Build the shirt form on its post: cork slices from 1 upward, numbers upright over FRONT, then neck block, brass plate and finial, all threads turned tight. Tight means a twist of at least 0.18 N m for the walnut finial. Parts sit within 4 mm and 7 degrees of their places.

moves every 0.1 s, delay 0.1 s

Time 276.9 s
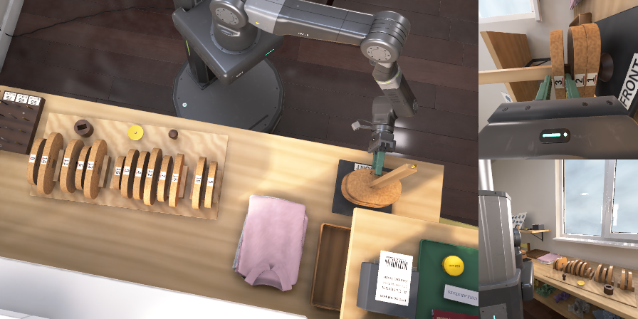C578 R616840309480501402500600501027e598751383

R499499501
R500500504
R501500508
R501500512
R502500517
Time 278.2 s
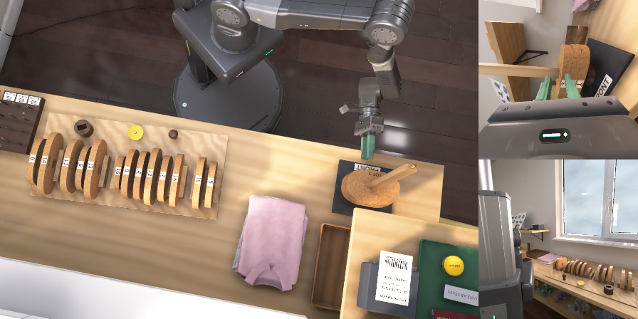C578 R608839323491509401479597511026e598741390

R469497499511492513500
R466497498511493512500
R465497496512494512500
R462497495513494512500
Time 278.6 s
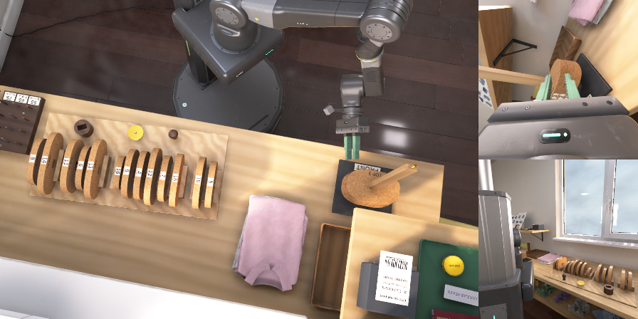C578 R595838322500524403458588522026e591730386

R458496495513493512500
R455496495514494511500
R452496494515495511500
R449496493515495510500
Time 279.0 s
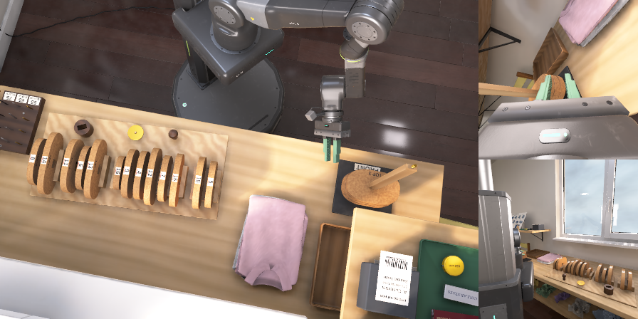C578 R577837320503544410441573533026e579717379

R447496493515495508500
R446495494514496507500
R445495494513497506500
R445495494513497505500
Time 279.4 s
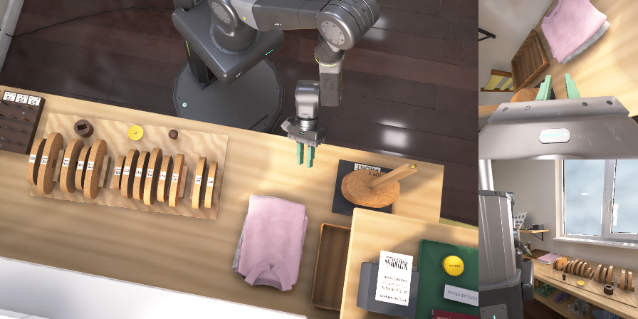C578 R555835316503563422429556543026e560705369

R446495494512497504500
R446494494511497504500
R446495494510497503500
R446495495510497502500
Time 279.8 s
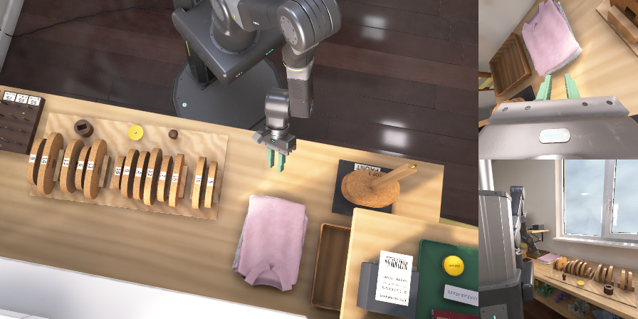C578 R532833314502576435423543548026e537696364

R446495496509497503500
R446494496509496503500
R446495496508495502500
R446496497508495502500
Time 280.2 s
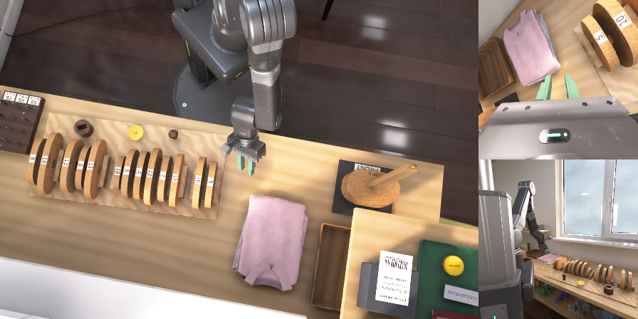C578 R508831311502584447419533549026e516690363

R446497498508495503500
R445497499508494503500
R445498501508493504500
R445498501509492504500
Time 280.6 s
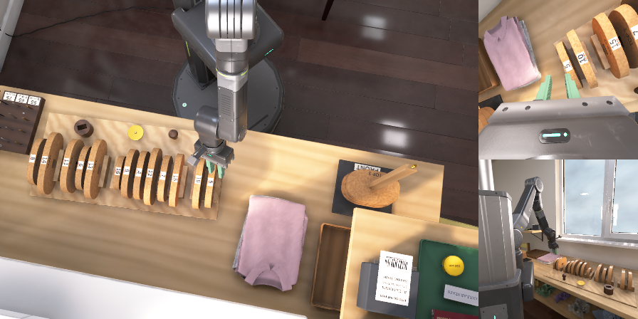C578 R485829309503591458414524545026e499689364

R446498501509491504500
R446498502510491504500
R446498503510490504500
R446499504511489505500
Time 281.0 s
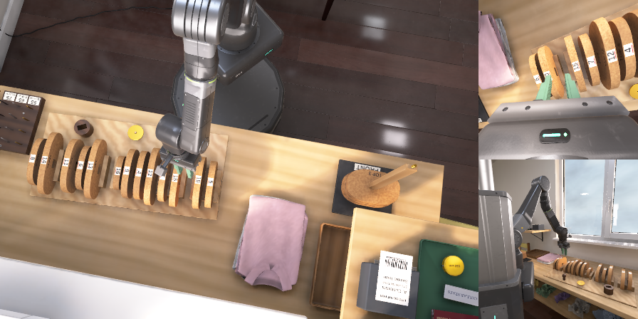C578 R461829309503596471408514536026e485691363

R446501505512488505500
R449503505513488504500
R454505506513489503500
R462509506510493502500
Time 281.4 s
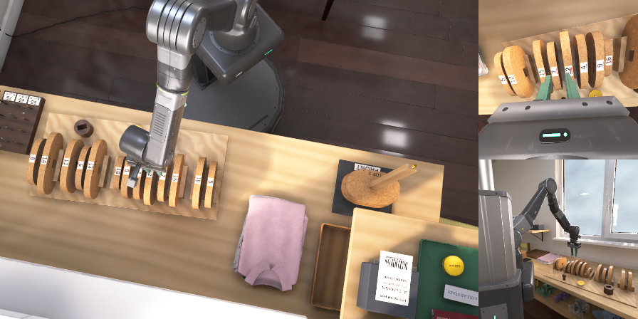C578 R435829311501600491402503518026e471699359

R470513505507497501500
R483514503
R495512501
R500507501500500501500
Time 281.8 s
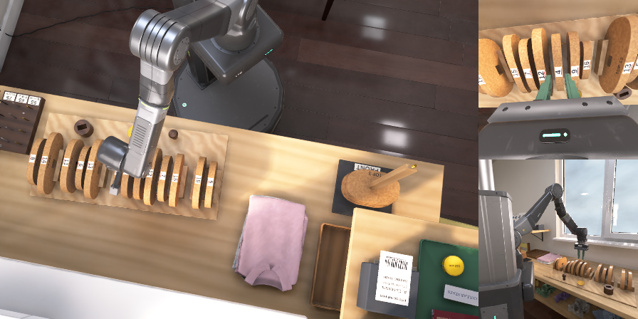C578 R424834313501600500401501514026e465704356

hold
R501500500
hold
hold
hold
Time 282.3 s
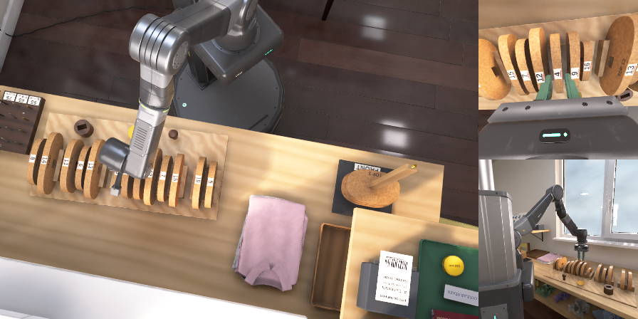C578 R424836313500600500401500514026e465705355

R502499501
hold
R502499501
hold
hold
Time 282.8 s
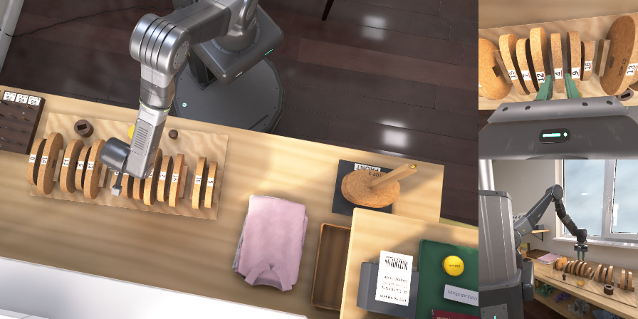C578 R425836313500600500401500514026e465705355

hold
R500503501
R500507501
R500511501
R500514501
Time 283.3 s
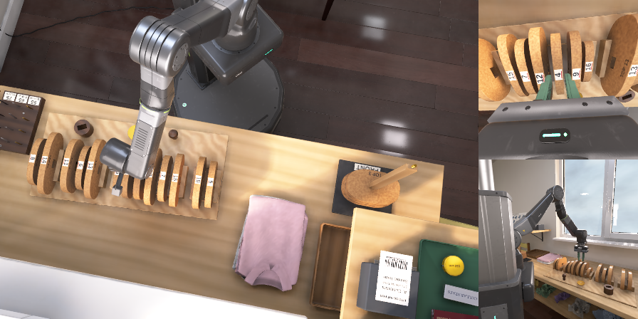C578 R424839313500600500401500514026e464707353

R500517501
R500518501
R501515501
R501510501
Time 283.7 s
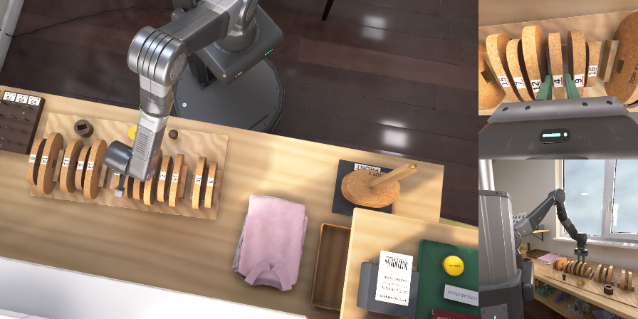C578 R424846313500600501401500514026e463711351

R501504501
R500501501
hold
R500499501500500500474
R501499501
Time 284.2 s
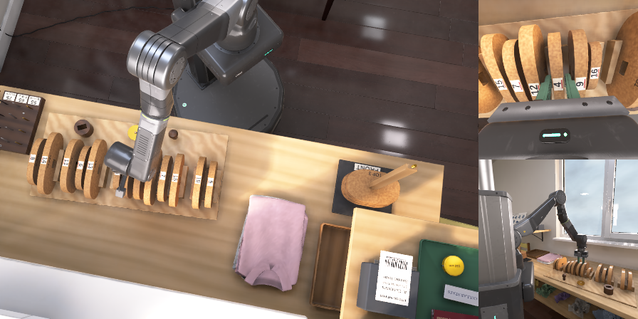C578 R424848313500600500401500514026e462713349

hold
hold
hold
hold
R501493500
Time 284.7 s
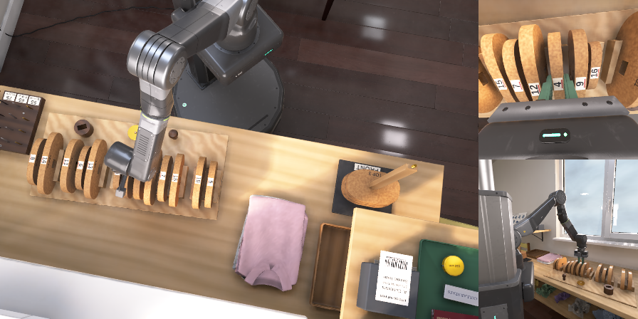C578 R424848313500600500401500514020e462713349

R500485500
R500471501
R500459501
R501450501499500500500
